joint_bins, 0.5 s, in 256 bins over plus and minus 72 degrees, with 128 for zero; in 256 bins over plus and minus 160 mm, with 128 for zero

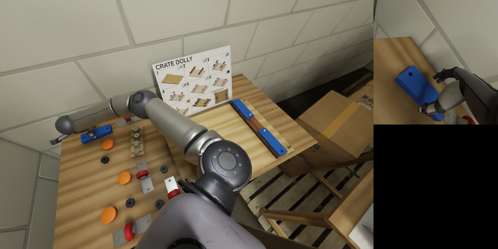R joints 90 13 72 61 -120 -67 85, 656 -41 45, 0 0 -100, 90 -43 0, 64, tips 12 1 104, 20 77 105, 5 77 105, -9 33 56. Torso joints 734. Base. Head -54 57. Camera 92 -58 593, 31 -44 -84, -81 -58 0

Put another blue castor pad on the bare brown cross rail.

125 127 126 126 127 131 129 143 128 136 128 128 120 128 128 121 128 128 128 128 128 128 128 128 128 128
